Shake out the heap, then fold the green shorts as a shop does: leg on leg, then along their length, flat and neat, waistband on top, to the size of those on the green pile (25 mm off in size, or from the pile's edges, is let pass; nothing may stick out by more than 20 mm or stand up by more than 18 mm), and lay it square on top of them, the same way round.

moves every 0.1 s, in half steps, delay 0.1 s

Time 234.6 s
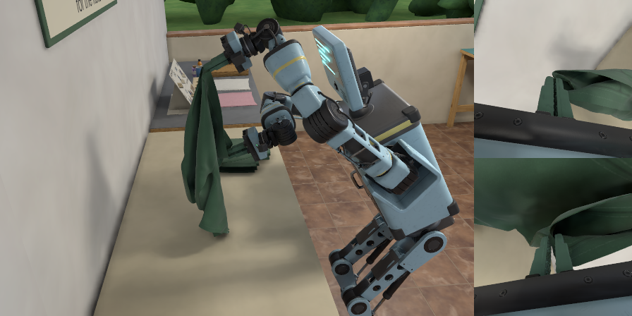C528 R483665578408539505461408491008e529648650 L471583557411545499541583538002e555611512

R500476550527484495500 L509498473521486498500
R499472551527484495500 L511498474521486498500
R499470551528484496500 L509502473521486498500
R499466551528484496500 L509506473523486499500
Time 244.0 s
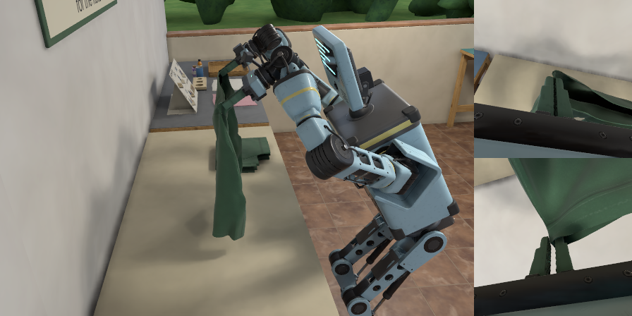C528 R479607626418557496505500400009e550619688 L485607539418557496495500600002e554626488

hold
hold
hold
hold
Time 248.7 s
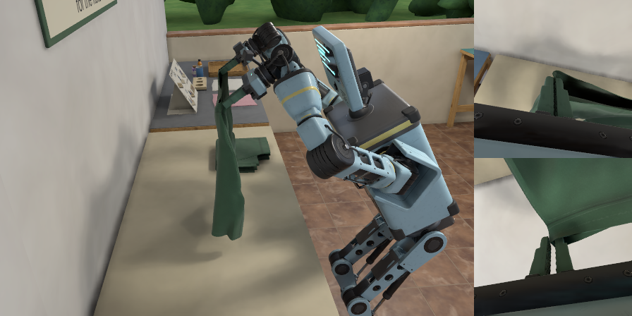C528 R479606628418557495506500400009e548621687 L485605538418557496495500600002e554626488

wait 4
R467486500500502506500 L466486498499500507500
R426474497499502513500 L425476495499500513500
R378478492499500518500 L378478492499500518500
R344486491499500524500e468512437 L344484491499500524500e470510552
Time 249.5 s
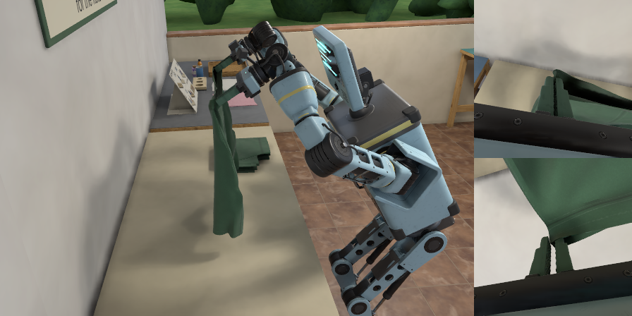C528 R469602627415553495505499400009e545621680 L474602537415553496495500600002e551626494

R341498491499500527500e467518433 L343498489498500526500e469512556
R360508492499500527500e470524433 L361510490498500526500e468518555
R375520493499500524500 L375520493498500523500
R392540495501500517500 L394542493498500517500
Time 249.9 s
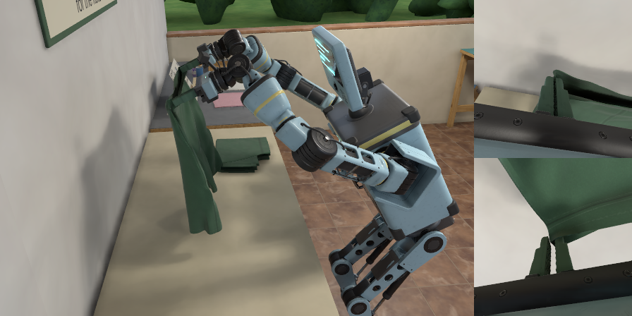C528 R439602626408539495505500400009e539624668 L444602535408540495495500600002e546628504

R416566496500500511500 L419568495499500513500
R459594497500500503500 L459594497500500503500
R503612500500500494500 L501610499501500493500e495558444
R540614504500500486500 L538612503501500487500
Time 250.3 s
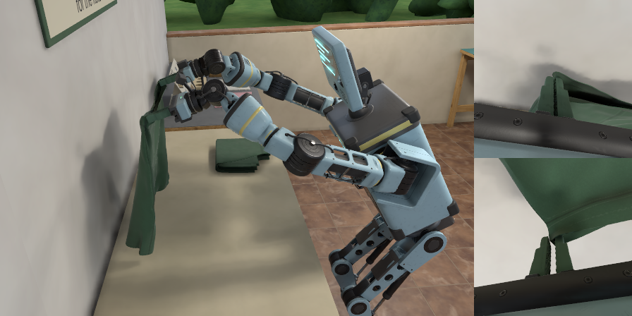C528 R422616624406532495505500400009e534633661 L427616534406532495495500600002e540637510

R558610505501500479500e507538580 L560610504501500482500
R578608505502500474500 L579608503502500474500
R599614505502500472500 L598612504502500472500
R613616508502500469500 L613614505502500469500e530536430
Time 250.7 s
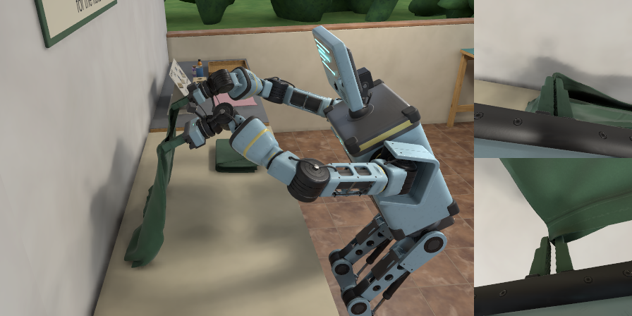C528 R433640625411544496505500400009e534643678 L439641535410544495495500600002e542649494

R625616510502500466500e522532567 L625614507503500467500
R629612509502500466500e524520559 L629612506502500466500
R625604507502500466500 L625604505502500466500
R619610508503500465500 L619608505502498463500
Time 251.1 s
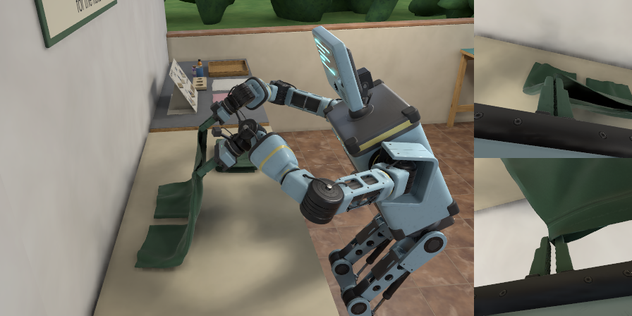C528 R459665627422563496505500400009e539649694 L465665537422563496495500600002e550656479

R613600508503500465500 L612598506503498465500
R611598508502500466500 L611598508502500466500
R608594508502500469500 L608594505500500467500
R602590508502500469500e513524521 L601590504500500470500
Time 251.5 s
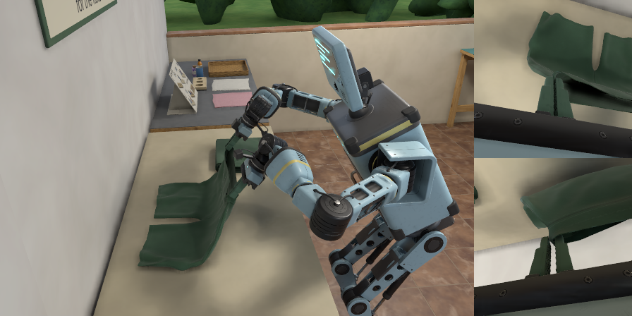C528 R484687628440580497506500400009e543656702 L490687538440580497495499600002e555664472

R596590505502500469500 L595588504502500472500
R594588506503500470500 L592586504503500470500
R588582506503500470500 L588580506502500469500e514526488
R582574506502500472500 L582574506500500470500
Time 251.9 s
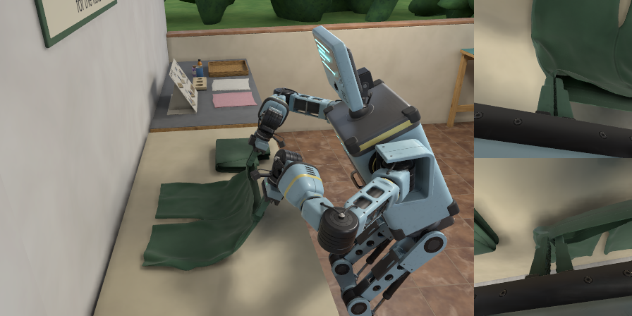C528 R505707629459591498506500400009e546663706 L511707539458591499495499600002e559672468

R578568505502500474500 L578568505501500473500
R572562505501500476500 L572560502502500477500
R565552504501500479500 L564552502502500480500
R557542504502500483500 L557544504501500482500
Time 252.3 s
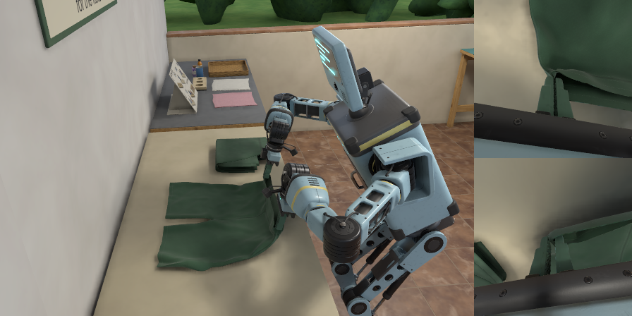C528 R522722630477597499506500400009e547670707 L528722540477597499494499600002e562678467

R548534504502500486500e503510503 L547534503500500486500
R533524503501500490500 L533524500500500492500
R516510501 L516512501
hold
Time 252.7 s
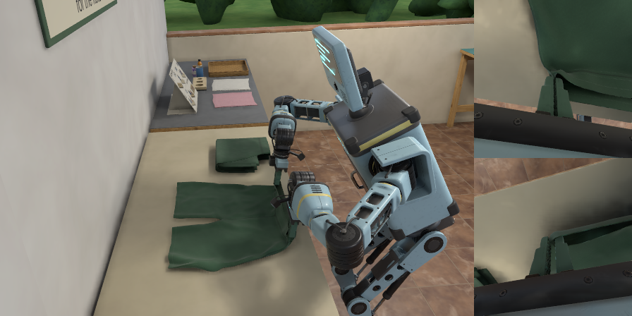C528 R532730631487599500506501400009e548673708 L538730541487599500494499600002e564682466

R500500500 L500498500
hold
hold
R510508501500500497500 L510508501501500496500
R518516501500500492500 L518516501500500492500
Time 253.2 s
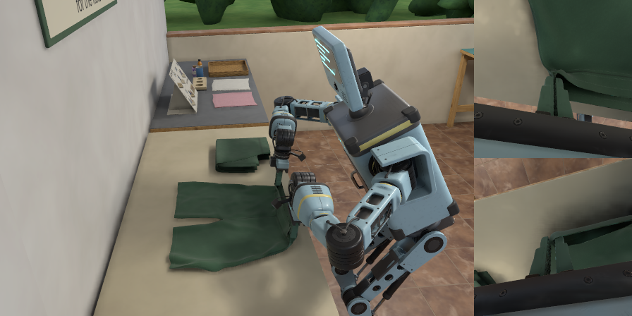C528 R533730631488599500506501400009e548673708 L538730541487599500494499600002e564682466

R523520502501500490500 L524520501500500492500
R523518502501500490500 L524520501501500490500
R518514501501500493500 L518516501501500490500
R513512501501500493500 L513512501501500493500
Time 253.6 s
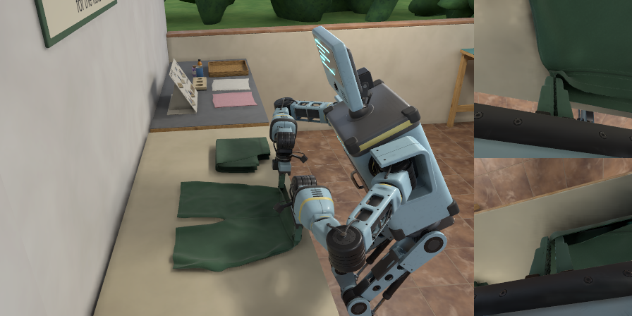C528 R538734631494600500506500400009e549676708 L543734541494600500494499600002e565684466

R511512502501500493500 L511512500500500494500
R511512502501500493500 L511510500500500494500
L507506501500500494500e497498503
Le497494500
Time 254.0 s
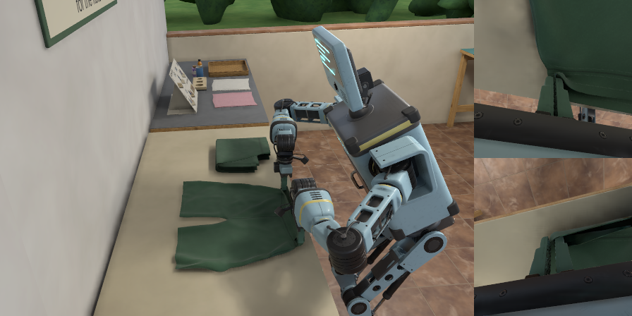C528 R540737631499600501506501400009e549677708 L546737541499600501494499600002e565686466

R500500500
L501500499
hold
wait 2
R500500500500500500510 L500500500500502500510
